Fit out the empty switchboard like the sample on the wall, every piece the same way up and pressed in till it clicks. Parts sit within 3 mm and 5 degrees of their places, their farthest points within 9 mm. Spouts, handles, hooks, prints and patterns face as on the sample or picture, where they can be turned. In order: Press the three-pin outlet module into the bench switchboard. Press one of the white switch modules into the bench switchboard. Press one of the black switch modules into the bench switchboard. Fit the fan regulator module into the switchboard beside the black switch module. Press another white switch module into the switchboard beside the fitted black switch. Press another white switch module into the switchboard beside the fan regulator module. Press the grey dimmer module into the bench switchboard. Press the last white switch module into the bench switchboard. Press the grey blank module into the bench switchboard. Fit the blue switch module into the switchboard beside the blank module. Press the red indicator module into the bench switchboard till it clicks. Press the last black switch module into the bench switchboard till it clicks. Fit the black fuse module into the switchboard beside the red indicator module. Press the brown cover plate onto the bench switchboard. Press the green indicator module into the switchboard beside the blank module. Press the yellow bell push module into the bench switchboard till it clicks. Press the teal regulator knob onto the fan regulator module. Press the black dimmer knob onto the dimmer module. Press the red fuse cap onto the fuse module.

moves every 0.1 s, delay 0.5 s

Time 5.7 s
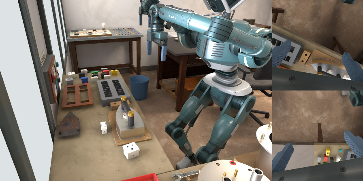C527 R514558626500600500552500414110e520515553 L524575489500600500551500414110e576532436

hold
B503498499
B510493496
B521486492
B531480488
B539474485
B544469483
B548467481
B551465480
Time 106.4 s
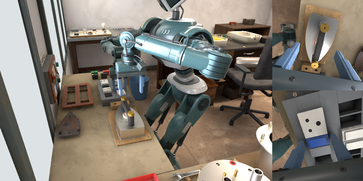C527 R476629508500600500404500472055e451580580 L495593426500600500404500472075e563552398

R478500559500531500500
R478500558500531500500
R477500558500532500500
R478501558500531500500
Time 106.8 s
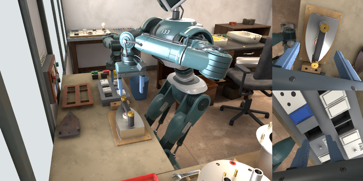C527 R469623525500600500400500504036e452577598 L495593426500600500404500472075e563552398

R478501559500532500500
R479502557500531500500
R480502553501528500500
R484502540501521500500
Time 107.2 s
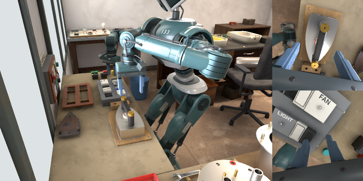C527 R459623551500600500413500550036e464573626 L495593426500600500404500472075e563552398

R491502525500513500500
R495501512500506500500
hold
R500501500
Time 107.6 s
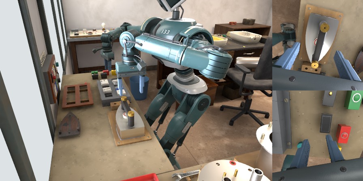C527 R450623573500600499442500581036e481565644 L495593426500600500404500472075e563552398

hold
hold
hold
R500503499500501500500
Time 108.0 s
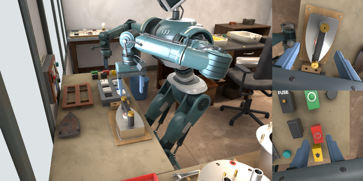C527 R444624588500600500467500594036e488561649 L495593426500600500404500472075e563552398

R500507499
R500511500
R500512500
R500511500
R500509500
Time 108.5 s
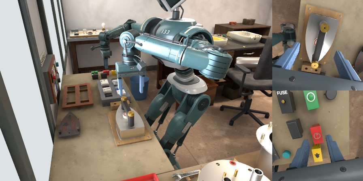C527 R444625588500600500467500594036e488561649 L495593426500600500404500472075e563552398

R500506500
R500503500
hold
R500501500
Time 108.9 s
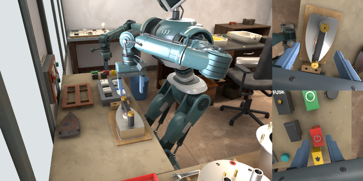C527 R444629588500600500468500595036e488562649 L495593426500600500404500472075e563552398

R500500500500500501479
hold
hold
hold
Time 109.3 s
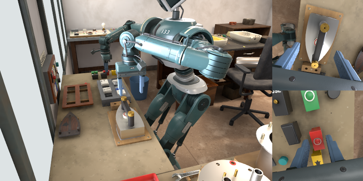C527 R444631588500600500468500595036e487563648 L495593426500600500404500472075e563552398

hold
hold
hold
hold
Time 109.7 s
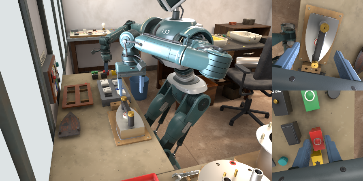C527 R444632588499600500468500595030e488562648 L495593426500600500404500472075e563552398

R500496499
R500489498
R501477491
R504468482500501499500
R506468469e479502488
R507472458e469505479
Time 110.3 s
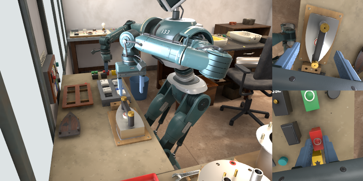C527 R444631588499600500468500595023e488562648 L495593426500600500404500472075e563552398

R507483452e464511472
R508494451500501500500
R508500450
R508501451
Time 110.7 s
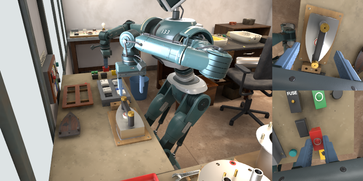C527 R445622584499600500468500595023e486562647 L495593426500600500404500472075e563552398

R508500451
R508500451499501500500
R508501451e477505454
R508502451
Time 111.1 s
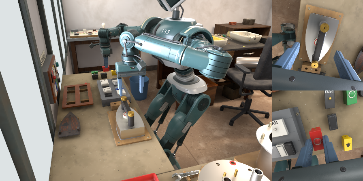C527 R449614561500600501469499595023e471566636 L495593426500600500404500472075e563551398

R508502451
R508503451
R508503451500501500500
R508504451
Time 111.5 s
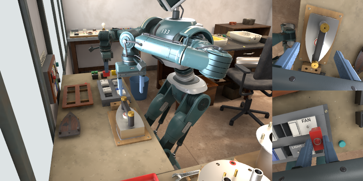C527 R453615540500600500470500595023e458572616 L495593426500600500404500472075e563551398

R507504454
R506503459
R505503472
R503502484
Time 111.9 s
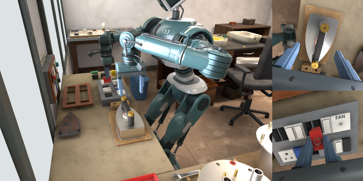C527 R457616518500600501470499595023e451574595 L495593426500600500404500472075e563551398

R501501493
R500501498499500500500
hold
hold
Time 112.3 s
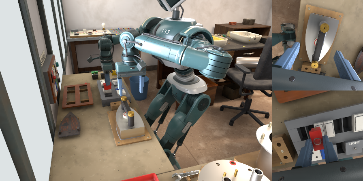C527 R460617499500600501471499596023e450575574 L495593426500600500404500472075e563551398

hold
R501503501
R502508501
R501511501
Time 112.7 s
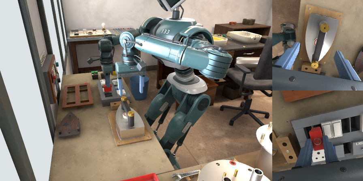C527 R461618497500600500471500596023e451575570 L495593426500600500404500472075e563551398

R500511501
R500510500
R500510500
R500509500
R501510501
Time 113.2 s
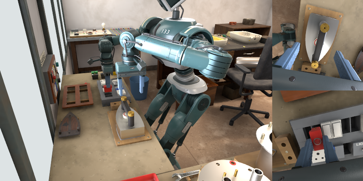C527 R461620497500600500471500596023e451576571 L495593426500600500404500472075e563551398

R500508501
R500507500501500500510
R500504500501500500508
R500501500
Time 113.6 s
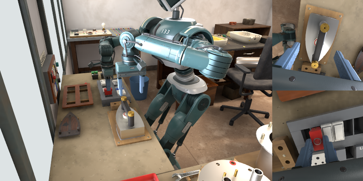C527 R461624497500600500471500596023e451578571 L495593426500600500404500472075e563551398

hold
R500499500
R500495500
R500490500
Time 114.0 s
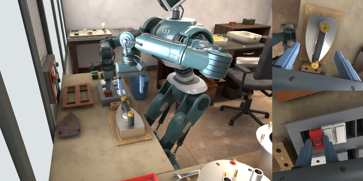C527 R461627497500600500471500596028e452579572 L495593426500600500404500472075e563551398

R500490500
R499494499
R499497499
hold
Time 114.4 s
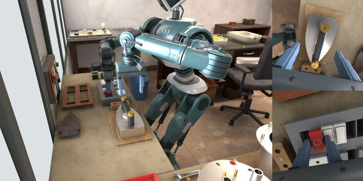C527 R461627497500600500471500596031e452579571 L495593426500600500404500472075e563552398

hold
R500500500500500500478
hold
hold
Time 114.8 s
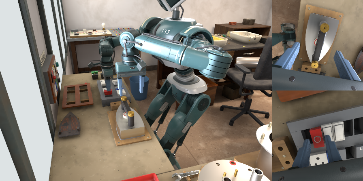C527 R461624497499600500471500596031e451578571 L495593426500600500404500472075e563551398

hold
hold
hold
R500501500
R500506500
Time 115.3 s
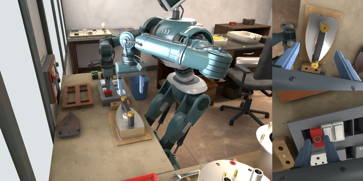C527 R461623497500600500471500596022e451577571 L495593426500600500404500472075e563551398

R500511500
R500515501
R500516501
R500518501
R500519501
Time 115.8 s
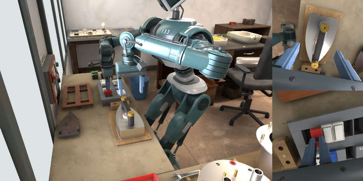C527 R461623497499600500471500596008e451577571 L495593426500600500404500472075e563551398

R500516501
hold
hold
R500506501
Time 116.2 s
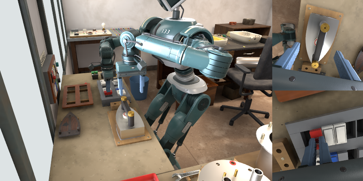C527 R461627497499600499471500596008e452579571 L495593426500600500404499472075e563551398

R500497501
R500490501
R500485503499500500528
R497488513
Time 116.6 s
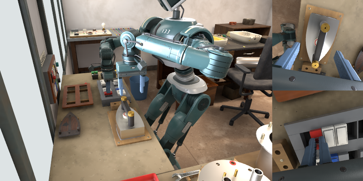C527 R461628497499600500471500596008e452580571 L495593426499600500404499472075e563551398

R494493525500500500500
R491497539
R490499548
R488500553
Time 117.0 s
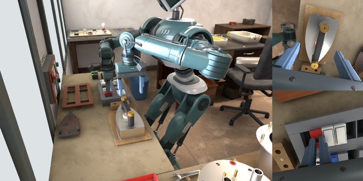C527 R461627497500600501471499596008e452579571 L495593426500600500404500472075e563552398

R488500554500499500500
R488500555
R488501554501499500500
R488501554
